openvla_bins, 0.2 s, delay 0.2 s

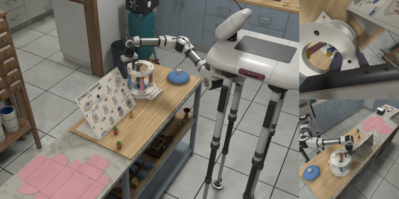R -138 -204 2343, -1 79 61, -90 27 -36, 42. Base. Camera 1477, 0 -79 -61

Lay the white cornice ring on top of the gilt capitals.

128 128 128 128 128 128 136 128 128 128
